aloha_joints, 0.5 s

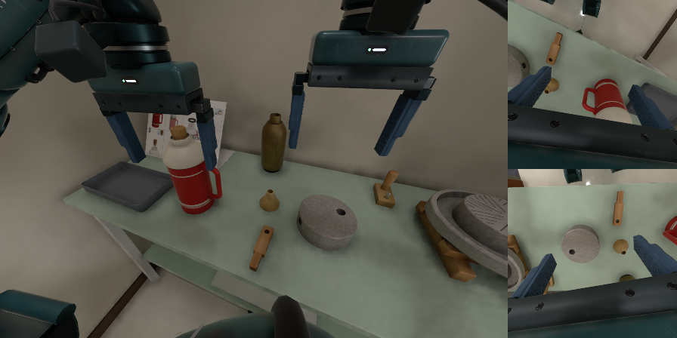R joints 115 23 -68 98 -60 115 -93, 348 -66 1151, 0 0 -100, 0 100 0, 110. L joints 114 45 -67 116 -54 115 -97, 310 170 1125, 0 0 -100, 0 100 0, 110. Torso joints 319. Base. Head 9 36. Camera 117 14 1261, 79 13 -59, 16 -99 0
[1.984, 0.778, -1.174, 2.024, -0.949, 2.010, -1.689, 1.00, 2.001, 0.399, -1.194, 1.713, -1.050, 2.011, -1.629, 1.00, 0.319, 0.000, 0.000, 0.000, 0.164, 0.635]

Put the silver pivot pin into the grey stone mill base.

[1.984, 0.777, -1.175, 2.023, -0.950, 2.010, -1.689, 1.00, 2.000, 0.399, -1.194, 1.713, -1.051, 2.010, -1.630, 1.00, 0.319, 0.009, -0.002, 0.022, 0.164, 0.635]
